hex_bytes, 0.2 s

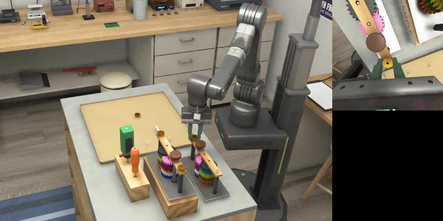R 140 952 1289, 0 100 0, -100 0 -2, 24. Base. Camera 1084, 2 55 84, 100 -3 0

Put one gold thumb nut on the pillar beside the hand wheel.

7FF7FB8008027FCAC8FFF800800800
